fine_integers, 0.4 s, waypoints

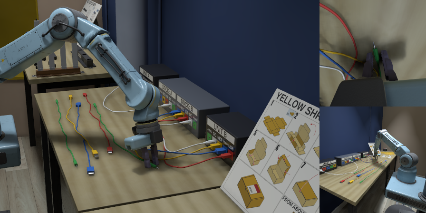R 541 -434 14, 9 -25 -96, -94 -34 0, 18. Base. Camera 125 -1620 608, 32 89 -32, 94 -34 0
54060,-43376,1430,24269,-17121,3262,1849,0,0,0

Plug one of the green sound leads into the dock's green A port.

54108,-43370,1486,24265,-17123,3267,0,0,-59,0
